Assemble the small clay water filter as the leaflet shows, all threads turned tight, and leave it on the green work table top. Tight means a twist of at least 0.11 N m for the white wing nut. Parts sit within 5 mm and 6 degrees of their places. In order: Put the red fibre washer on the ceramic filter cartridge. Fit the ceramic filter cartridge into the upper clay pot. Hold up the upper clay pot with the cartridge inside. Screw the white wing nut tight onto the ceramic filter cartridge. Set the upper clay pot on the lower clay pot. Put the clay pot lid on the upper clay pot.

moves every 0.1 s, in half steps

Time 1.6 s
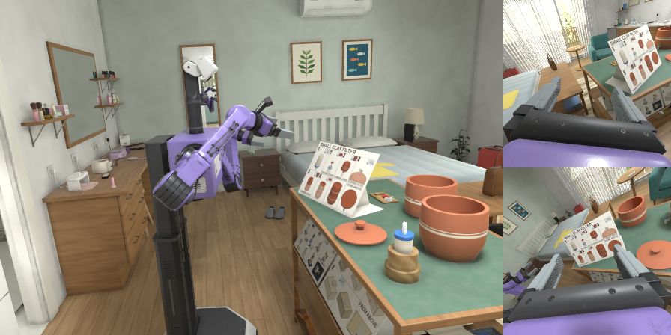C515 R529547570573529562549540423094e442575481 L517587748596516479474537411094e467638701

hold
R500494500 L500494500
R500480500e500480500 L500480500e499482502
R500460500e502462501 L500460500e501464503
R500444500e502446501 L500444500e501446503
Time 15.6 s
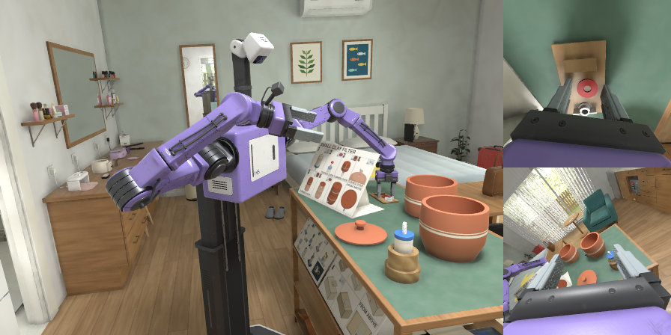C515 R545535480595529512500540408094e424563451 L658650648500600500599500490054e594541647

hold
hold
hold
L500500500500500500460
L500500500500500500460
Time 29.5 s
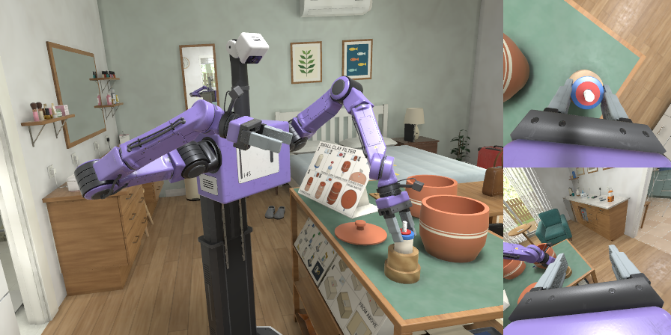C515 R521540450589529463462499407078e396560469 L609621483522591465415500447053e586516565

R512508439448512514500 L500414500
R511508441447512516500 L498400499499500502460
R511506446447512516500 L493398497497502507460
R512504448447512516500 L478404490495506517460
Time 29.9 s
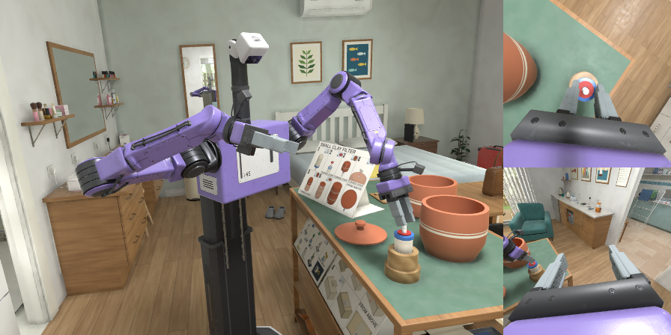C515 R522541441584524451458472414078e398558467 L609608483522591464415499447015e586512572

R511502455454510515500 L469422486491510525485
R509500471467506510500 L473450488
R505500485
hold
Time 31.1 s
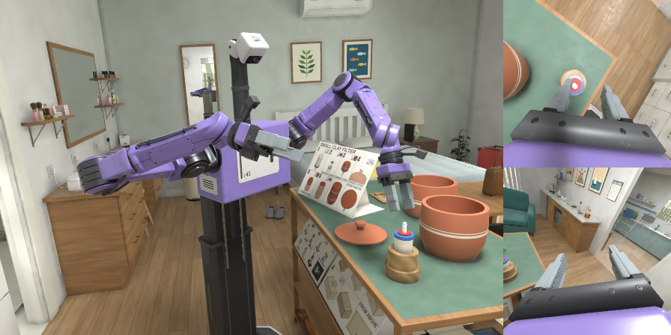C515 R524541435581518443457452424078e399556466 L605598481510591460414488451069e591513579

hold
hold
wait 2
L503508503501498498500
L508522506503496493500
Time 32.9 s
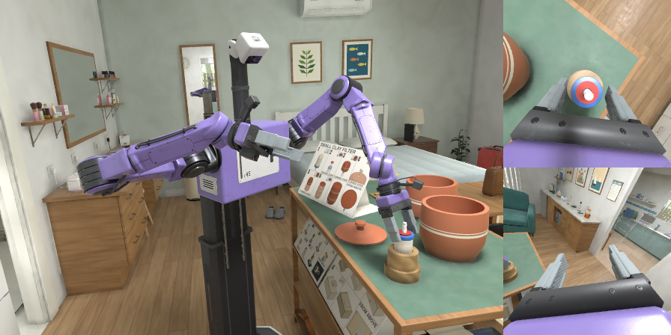C515 R524541435580518443457452424078e399556466 L609622483522591465416500446072e586516565

hold
hold
hold
L500500500500500500460
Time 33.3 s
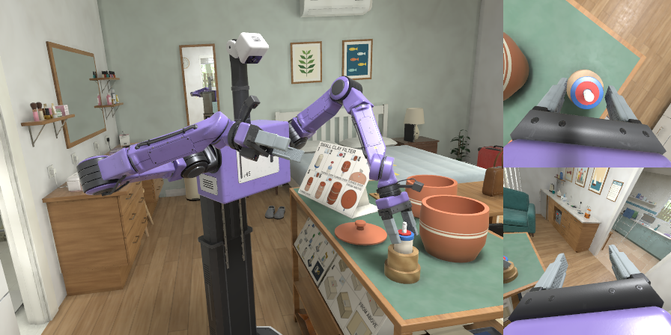C515 R524541435581518443457452424078e399556466 L609623483522591465416500446067e585516564

L500500500500500500460
L500500500500500500460
L500500500500500500490
L500500500500500500490
L500500500500500500490
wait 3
L500488500
L500470500
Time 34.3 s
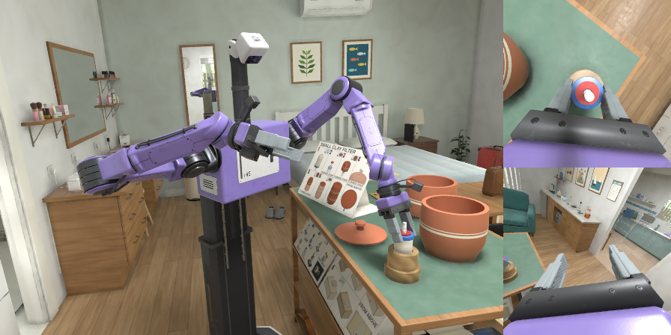C515 R524541435581518443457452424078e399556466 L609622483522591465416500446052e585516564

L500444500
L502420501
L498402499
L496396500498502504500
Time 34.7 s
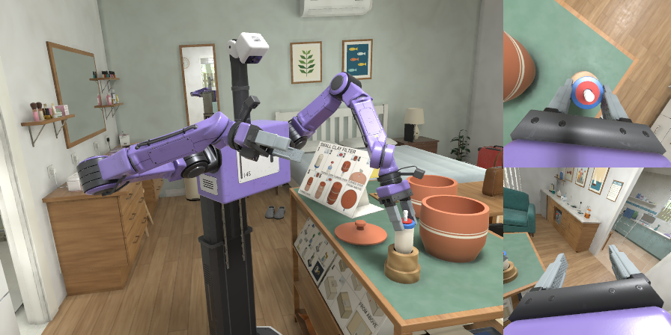C515 R524541435581518443457452424078e399556466 L609611483522591465416500446052e586513569

L482400492495506511500
L467410485491510525500
R502500495492502503500 L451426478487514534500
R506500487479502508500 L441438476486516542500
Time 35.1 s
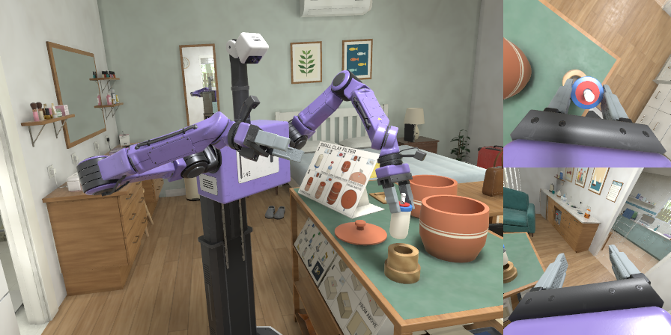C515 R524541435580517443457451424078e399556466 L604598481511591461414488450052e590512578

R512500479464504512500 L436444476483518547500
R512500473454506515500 L434444477482518549500
R515502472449506517500 L435438480482518549500
R515500472447506516500 L434432481482518549500
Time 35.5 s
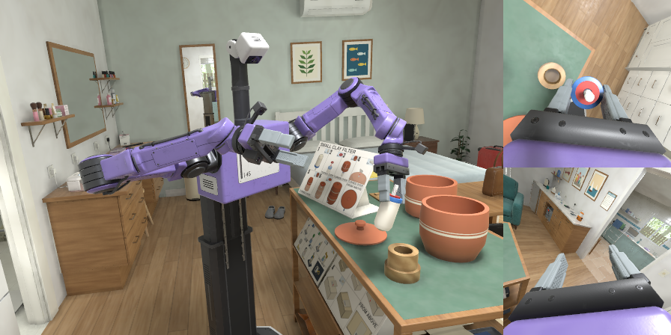C515 R526541431578510438459432439078e401555465 L594590478485587453416464460052e597518584

R517500477446506518500 L435426484482520549500
R517500481446506518500 L436420487480520550500
R518498488446506518500 L439414490480520550500
R518500493446504518500 L442408494482518551500
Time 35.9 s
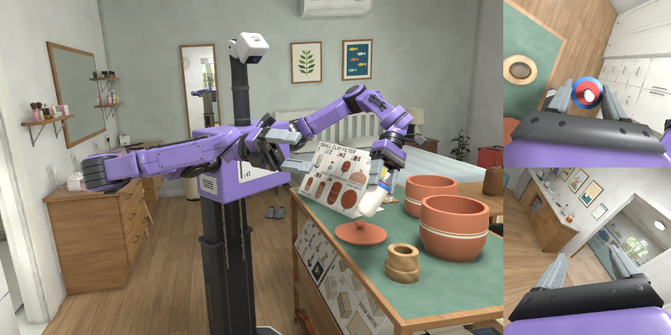C515 R528541428575499434465415461078e403554463 L585578476460576448424441472052e603525587

R519498497447504516500 L446402498482518551500
R521500503445504515500 L449398501482518551500
R521500507445504515500 L453394503482520551500
R521502512445502515500 L457390507482520551500
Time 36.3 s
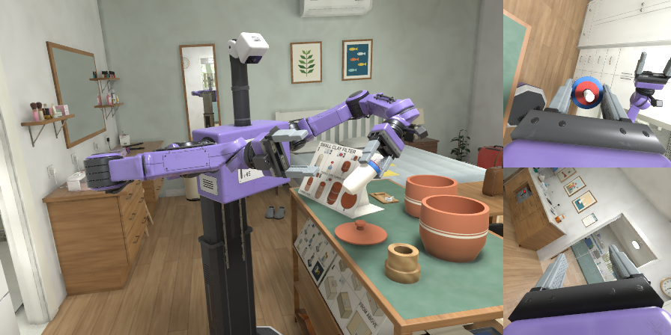C515 R531541428575487435472405487078e406553461 L578564476438558447440422485052e606531589

R523502517446502513500 L464396508484518545500
R523504521446502513500 L470408509487514540500
R524504526446502513500 L480432506490510528500
R524506530444500512500 L488458503494506519500
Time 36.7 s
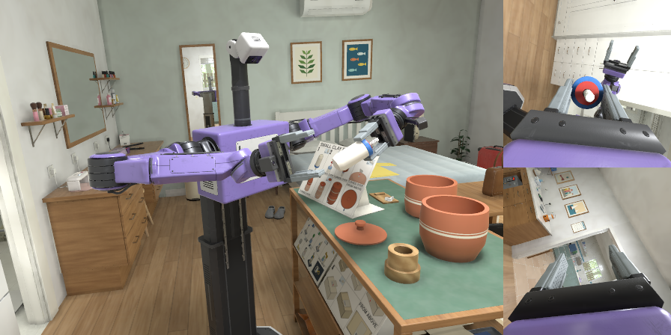C515 R535542431575475439479403514078e409552459 L573551477425541449455411494052e607534588

R524508535445500511500
R524510539445500511500
R524512544444500508500
R523514547444500508500
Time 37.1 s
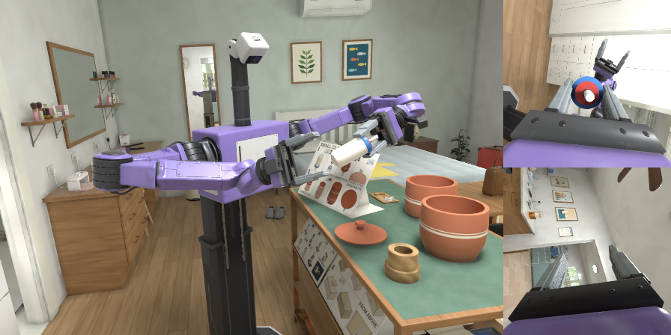C515 R538543436577463448484410541078e413552457 L573549477423538449458409495052e608535588

R523514552444500508500
R521516555445500506500
R520516559444500503500
R518520563444500503500
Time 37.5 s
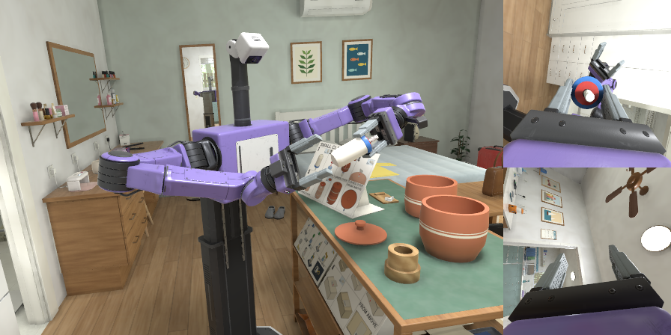C515 R542546444578452460487425565078e417552454 L573549477423538449458409495052e608535588

R517522565445500502500
R516524566445502502500e533514484
R516526568444502499500
R512528571444502499500
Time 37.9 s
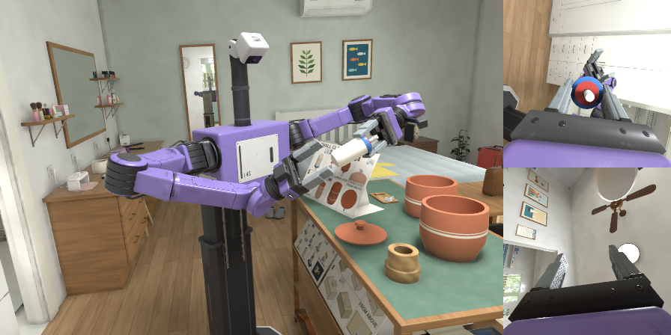C515 R544549454578443475488447584078e422553452 L573549477423538449458409495052e608535588

R511530573444502497500
R509532574445502495500
R506534575444502493500
R506536575444502493500
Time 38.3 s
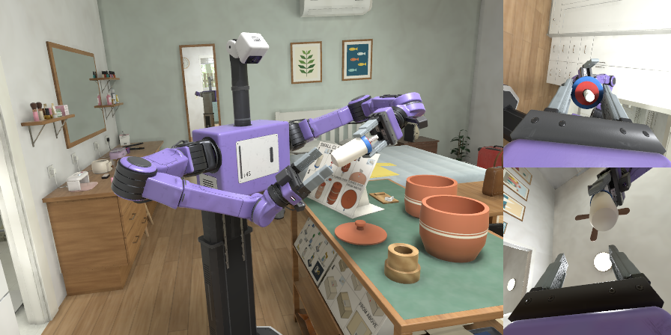C515 R545554465577436491488473595078e428555450 L573549477423538449458409495052e608535588

R505536572446502493500
R503534567450502493500
R501526551463502494500
R501518533476502496500
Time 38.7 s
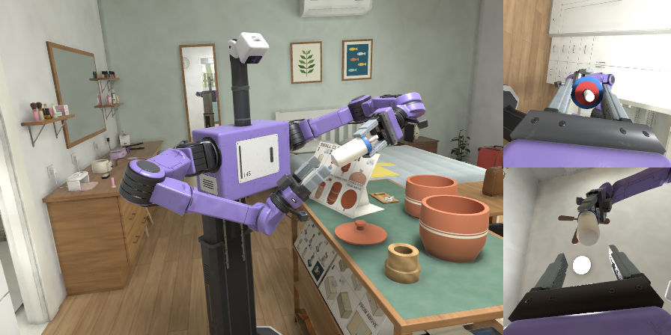C515 R546559474574434506489497599078e433558448 L573549477423538449458409495052e608535588

hold
hold
hold
hold
R516490503
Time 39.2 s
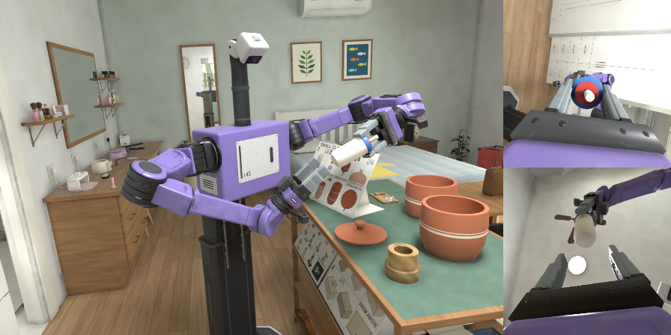C515 R546559475574433508489500599078e434558448 L573549477423538449458409495052e608535588

R535482505501498498500
R560470507
R576464507
R581462510
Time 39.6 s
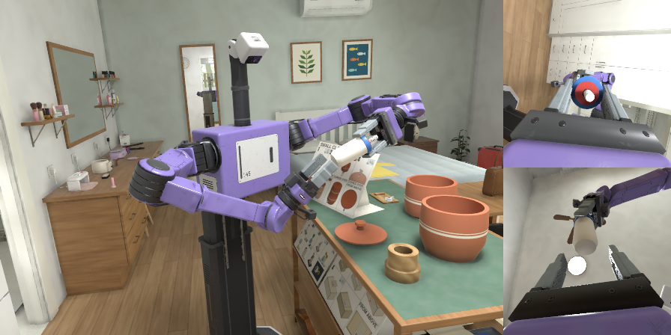C515 R553556476573432509488500599078e441557447 L573549477423539449458409495052e608535588

R577462510
R568466510
R556472507
R537480506
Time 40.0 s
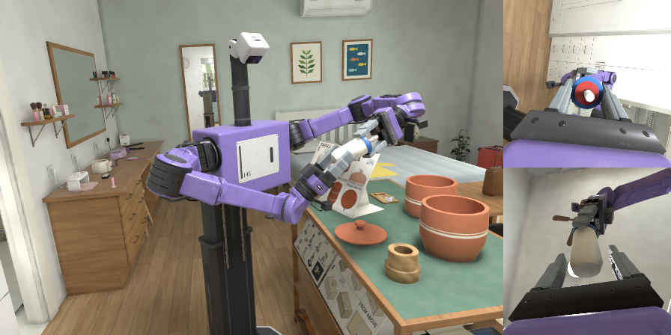C515 R563551477573432509488500599078e451554447 L573549477423538449458409495052e608535588

R521490503
hold
hold
R500498500500498500500
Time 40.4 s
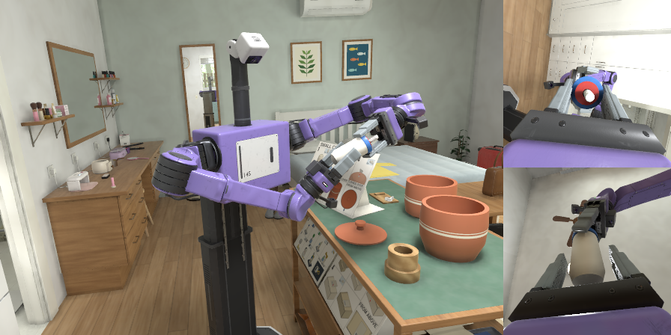C515 R566550478573433509488500599078e453553447 L573549477423538449458409495052e608535588

hold
hold
R499500502
R499500502500500500460
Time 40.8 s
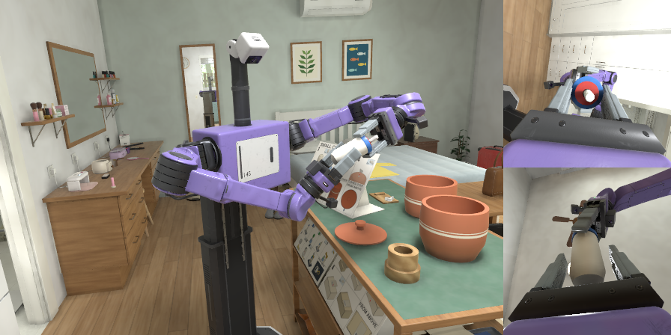C515 R566550478573433509488500599078e453553447 L573549477423538449458409495052e608535588

R497500501500500500460
R497500501500500500460
R500500500500500500490
R500500500500500500490
R500500500500500500490
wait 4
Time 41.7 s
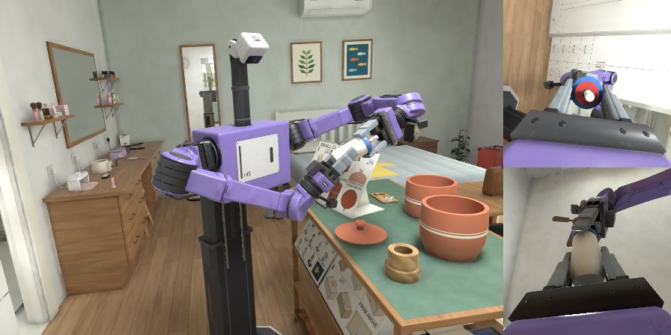C515 R566550478573433509488500599051e453553447 L573549477423538449458409495052e608535588

L499500502500500500522
hold
hold
R499498502
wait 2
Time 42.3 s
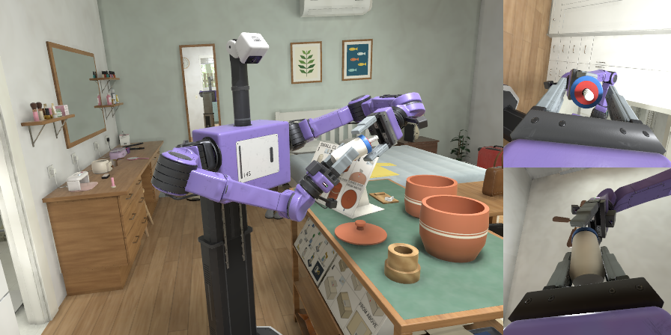C515 R566550478573433509488500599051e453553447 L573549477423538449458409495074e608535588

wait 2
L508494501
L524486504
L546476505
L568468509
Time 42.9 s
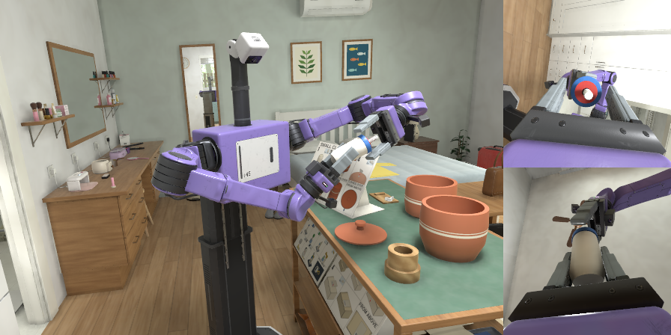C515 R566550478573433509488500599051e453553447 L575548477423538449458409495074e608535588

L585470516501498498500
L600484527507496494500
L605510545514492489500
L606546562521488483500
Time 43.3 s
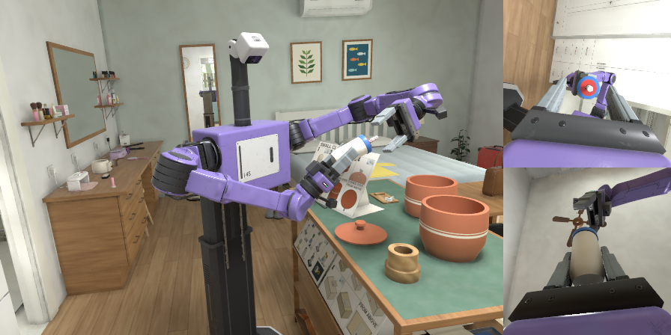C515 R566550478573433509488500599051e453553447 L589545480424541449456410493074e608535588

L601574578527484479500
L599592588530480476500
L597598591533480475500
L597598596533480475500
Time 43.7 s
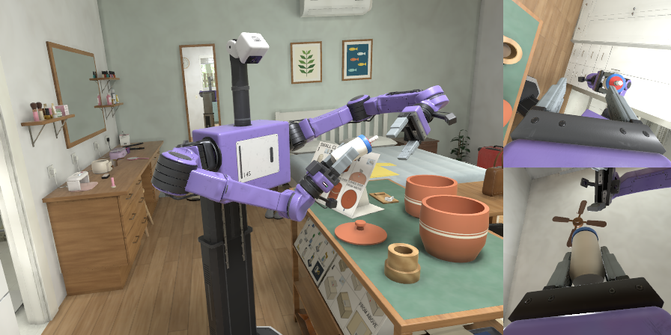C515 R566550478573433509488500599051e453553447 L604556492434556449448418476074e609535598

L597596598536480474500
L598592600534480473500
R498498490501506503500 L599588603533480475500
R493498471502516505500 L599586608533480475500
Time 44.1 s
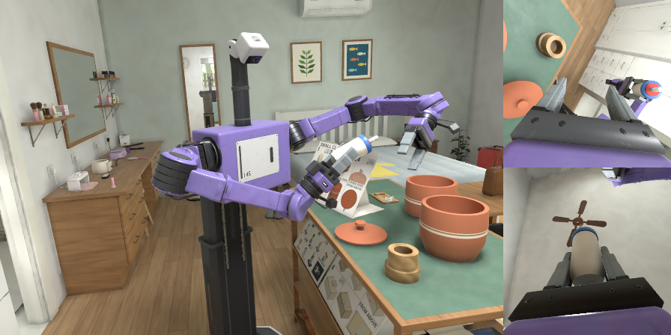C515 R566550478574433509488500599051e453553447 L618570507448572454442430457074e609536607

R486496448504528511500 L598582609533480475500
R481494426505540513500e450500500 L597580611533480475500
R477492409506546516500 L596576613533482475500
R474490396508550517500 L597572616533482475500
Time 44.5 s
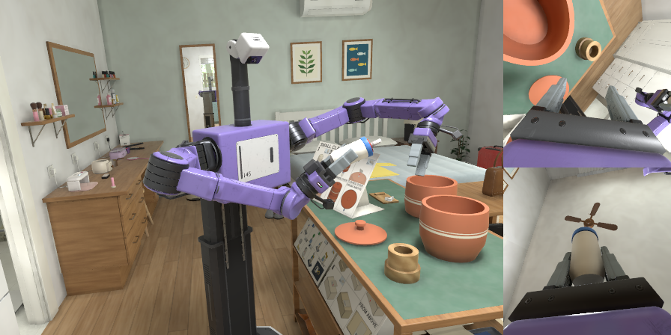C515 R564549469578437495505498600051e447553447 L633583523461584462440446441074e609539614

R473486389507550518500 L598568618533482475500
R470484386507552518500 L599566621533480475500
R464482385507552518500 L599562623533480475500
R456480388507552518500 L598560625533480475500
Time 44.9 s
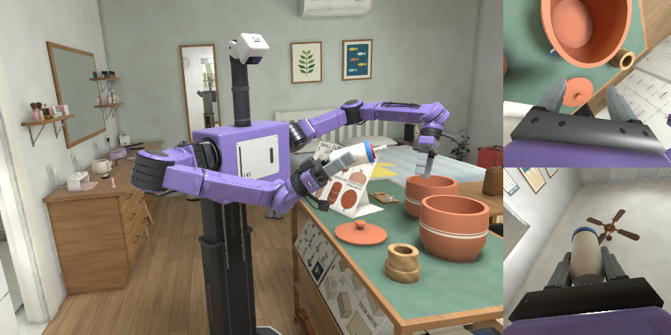C515 R560547452579445472531496595051e439551448 L647593540475593473441464428074e608541620

R450478392507552518500 L597554626531482474500
R443476396507552518500 L596552628531480474500
R439474401508552517500 L594546627530482476500
R435474401508552517500e458490512 L589544625529482478500
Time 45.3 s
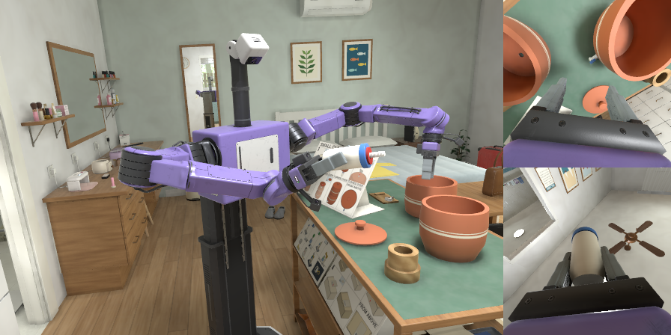C515 R552544436574454450555497584051e432548450 L662601559489598486445483418074e607544625

R440474410508548517500e465492511 L578538609526484481500e500518515
R447478422507542514500 L563530589521488483500
R460484443504532511500 L543520561516492488500
R473490466 L526510536
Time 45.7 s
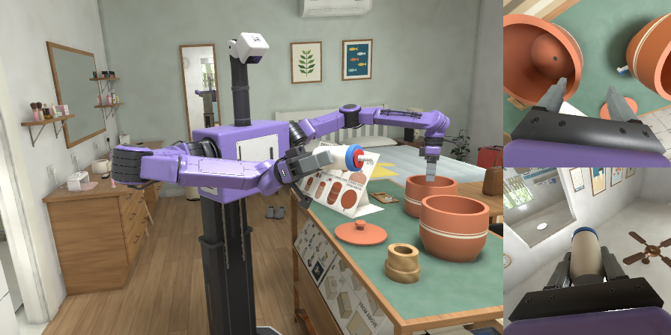C515 R544541424563462433572499569051e427547451 L672606574498600498450497413074e607546627

L512504516
R494496493
hold
hold
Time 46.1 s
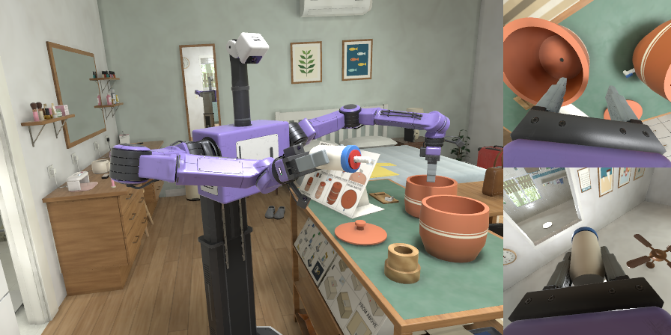C515 R542541422561463430575500566051e427547452 L673606576500600500451500413074e607546627

hold
hold
L499516502498498499472
L499534502
L500560504
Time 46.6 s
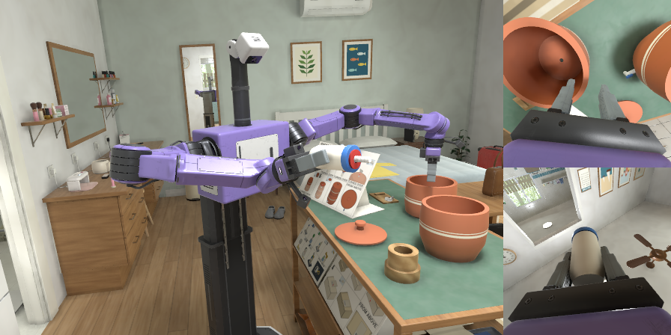C515 R542540422561463430575500566051e427547452 L673608576500600500452500412046e607547627

L500580504
L501592503
L499598502
L500590500
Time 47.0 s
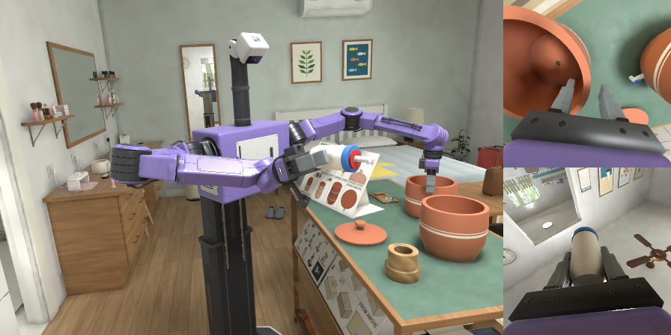C515 R543540422561463430575500566051e427547452 L674620576500600500452500412046e608549626

L499578502
L499564502
L499552502
L500536500
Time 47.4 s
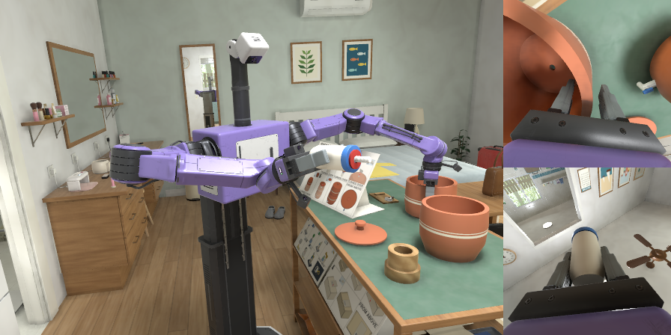C515 R543540422561463430575500566051e427547452 L674631576500600500452500412046e609551624

hold
hold
hold
hold
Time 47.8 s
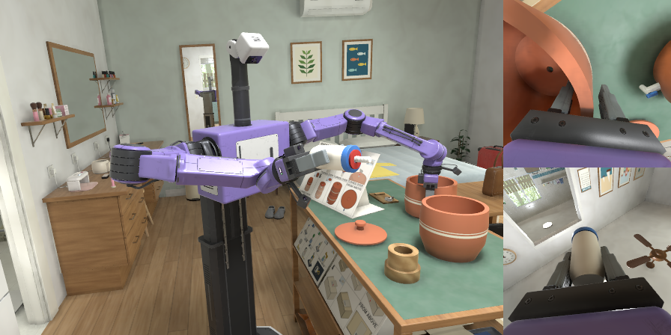C515 R542540422561463430575500566051e427547452 L674634576500600500452500412046e609552623

L499500502500500500460
L499500502500500500460
L499500502500500500462
hold
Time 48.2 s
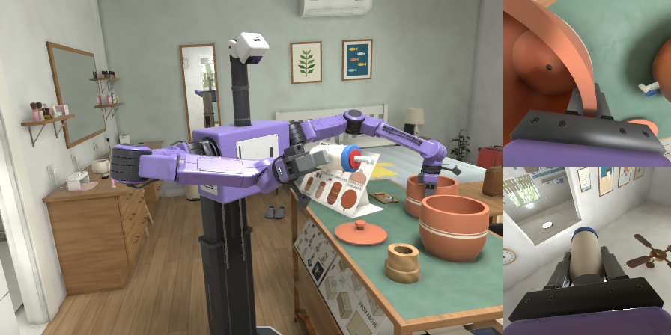C515 R543540422561463430575500566051e427547452 L673634576499600498452497412015e609552623

hold
hold
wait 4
L502496501
L502482501
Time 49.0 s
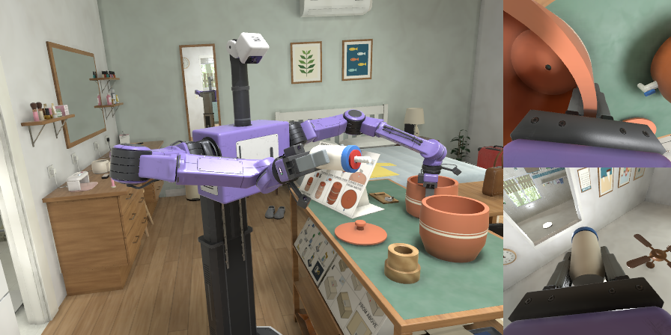C515 R543541422561463430575500566051e427547452 L673634576498600497452496412014e609552624

L501466503
L501446503
L500424500
L493406497507498494500
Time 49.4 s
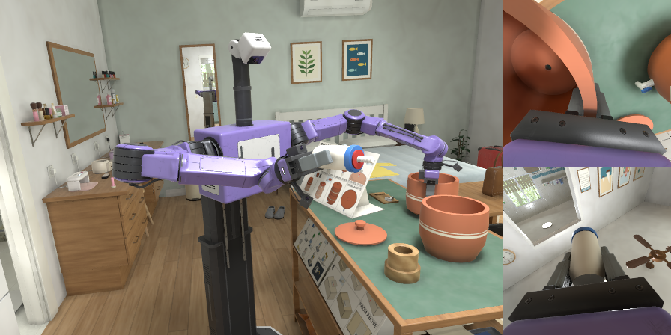C515 R544540422561463430575500566051e427547452 L674629577497600496453495412014e609551625

L486382492504496495500
L476366485496490498500e487488529
L466352478491486500500e485490535
L455346473485482504500e480494539
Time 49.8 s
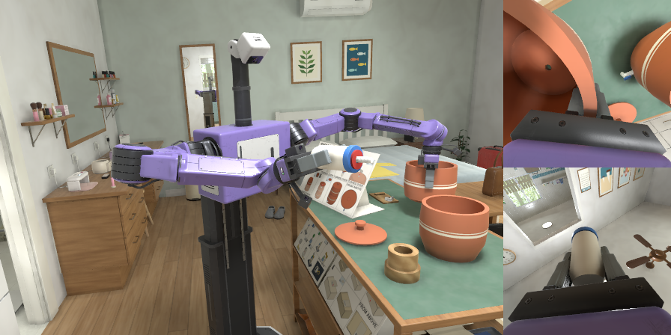C515 R543541422561463430575500566051e427547452 L671612574495600492458491410014e607550629

L444340468481478504500e481492538
L436338461478476505500
L430340451476474505500
L423344442474474504500
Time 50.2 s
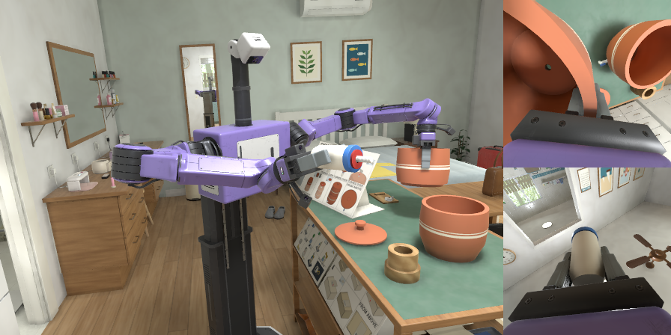C515 R543540422561463430575500566051e427547452 L662591569492597477472476407014e604549635

L420350434474474504500
L414356427472474503500
L411362421472474503500e495494506
L407368413471474502500e496494505
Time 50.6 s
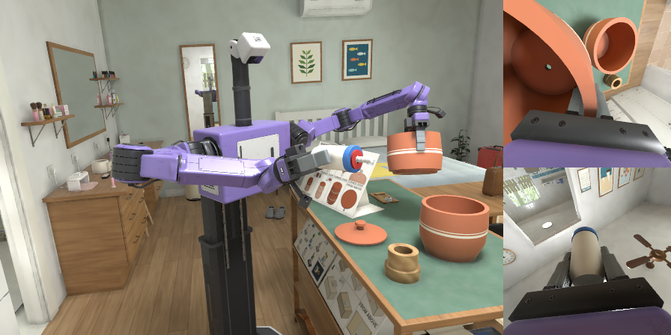C515 R543541422561463430575500566051e427547452 L651572558494592460487460409014e602550639

L405376408471472500500e498488499
L406384401471472500500e501482494
L407390395471472500500e500470489
L406398390471472500500e504464482
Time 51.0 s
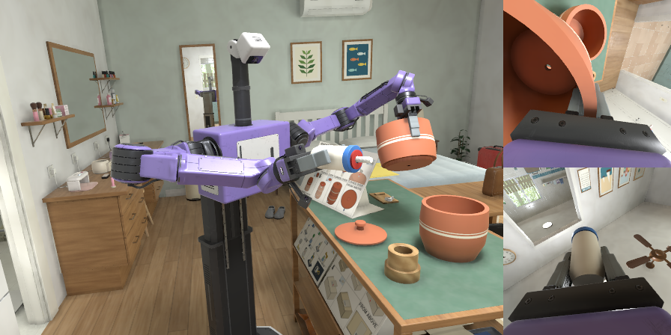C515 R543541422561463430575500566051e427546452 L639557543501583445501445417014e601550639

L407406384470472498500e503454477
L409414381471472496500e501442472
L410420377471472496500
L415426372469472495500
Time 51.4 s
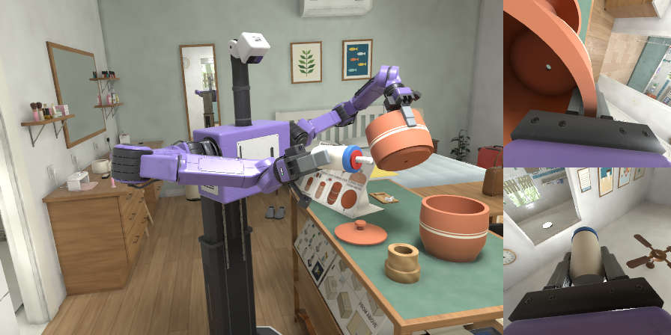C515 R543541422561463430575500566051e427547452 L627546525512573433512432428014e602544636

L420432370470472493500
L426438366469472491500
L430444368469472491500
L441452377472474490500
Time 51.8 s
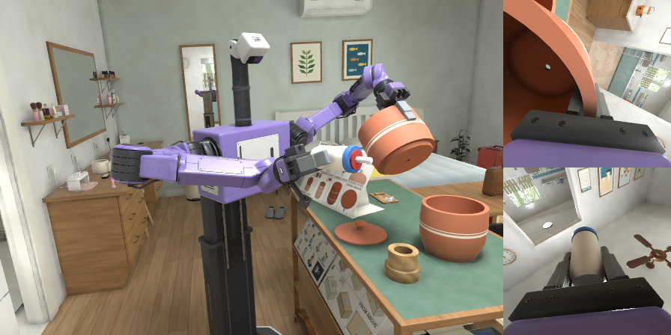C515 R543541421561463430575500566051e427547452 L618539505526561425520421442014e602532628

L449458389474478490500e488426423
L457464395476480489500
L462466393476480489500
L466468380475478487500
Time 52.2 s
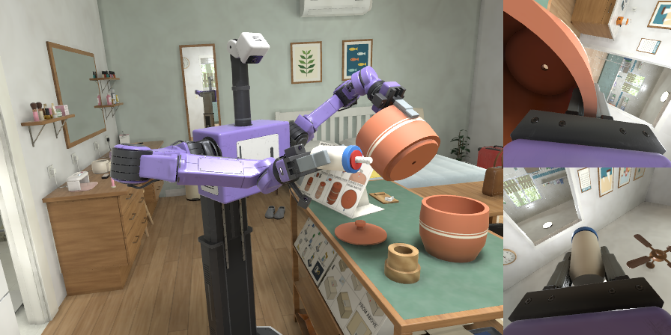C515 R543541421561463430575500566051e427546452 L613535488538549422522413456014e600521616

L468470365473474486500
L472470352472472483500e452438347
L477474345473472481500e441450333
L487476343474474480500e437470327
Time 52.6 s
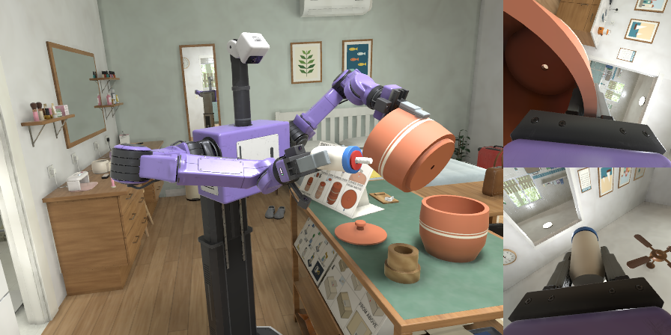C515 R543541421561463430575500566051e427546452 L610533466553534423520406472014e594511596

L497480345474474480500
L505482356476476480500
L509484366480476482500
L507484391483480484500
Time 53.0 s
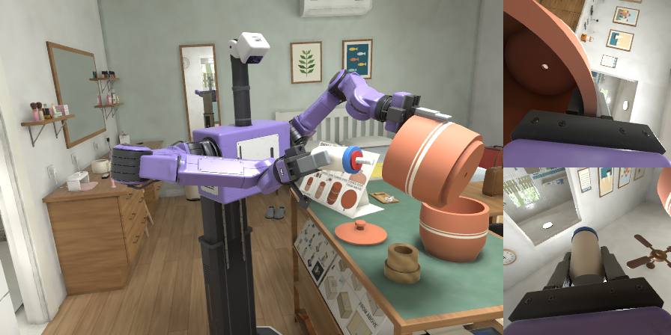C515 R543541421561463430575500566051e427546452 L612533444566520427514402486014e584511570

L504482418488486488500
L499482453491492490500
hold
L496480500
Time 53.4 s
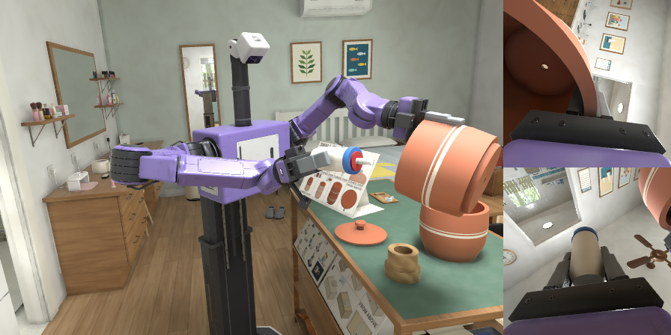C515 R543541421561463430575500566051e427546452 L613533434570515430510401490014e578516558

L497480507497498497500
hold
hold
R505500518502496501500 L494488504497500497500
